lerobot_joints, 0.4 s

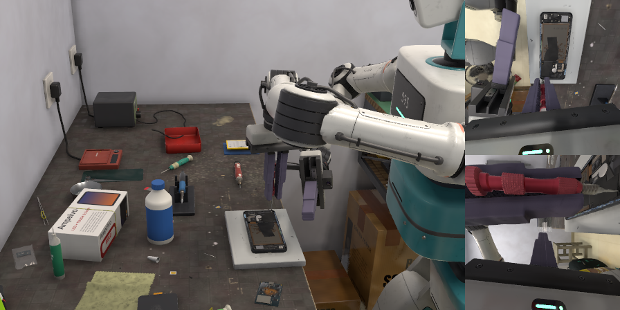R joints 51 64 -96 126 18 21 -52, 310 -2 87, 15 99 -6, -16 -3 -99, 0. L joints 100 -4 -98 88 99 -77 17, 379 -114 73, 2 -7 -100, 96 29 0, 11. Torso joints 276. Base. Camera 432 973 646, 3 -91 -41, -100 -4 1
{"right_j1.pos": 50.5, "right_j2.pos": 64.2, "right_j3.pos": -95.8, "right_j4.pos": 126.0, "right_j5.pos": 17.7, "right_j6.pos": 20.8, "right_j7.pos": -51.6, "right_grip.pos": 0, "left_j1.pos": 100.1, "left_j2.pos": -3.7, "left_j3.pos": -98.4, "left_j4.pos": 87.9, "left_j5.pos": 99.1, "left_j6.pos": -77.4, "left_j7.pos": 17.4, "left_grip.pos": 9, "t1.pos": 276.1, "forward.pos": 0.0, "left.pos": 0.0, "turn_left.pos": 0.0}

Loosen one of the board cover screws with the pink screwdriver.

{"right_j1.pos": 50.5, "right_j2.pos": 64.2, "right_j3.pos": -95.8, "right_j4.pos": 125.9, "right_j5.pos": 17.7, "right_j6.pos": 20.9, "right_j7.pos": -51.6, "right_grip.pos": 0, "left_j1.pos": 103.5, "left_j2.pos": -7.5, "left_j3.pos": -102.0, "left_j4.pos": 87.1, "left_j5.pos": 100.3, "left_j6.pos": -76.4, "left_j7.pos": 73.3, "left_grip.pos": 0, "t1.pos": 276.3, "forward.pos": 0.0, "left.pos": 0.1, "turn_left.pos": 0.0}
